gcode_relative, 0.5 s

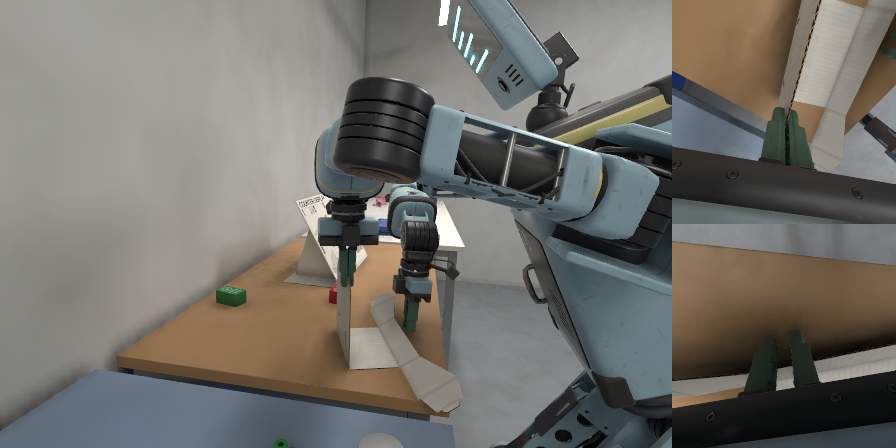R 338 -40 25, 4 3 -100, -37 93 1, 15. L 453 116 168, -1 0 -100, -92 -39 1, 1. Base. Camera 281 831 407, 26 -95 -17, -96 -27 2

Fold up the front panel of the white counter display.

T1 G91 G1 X-10.7 Y1.8 Z-0.1 A-0.1 B0.0 C-14.8 S15.1
T2 G91 G1 X23.7 Y-33.0 Z-1.5 A-0.2 B0.1 C-14.5 S0.0
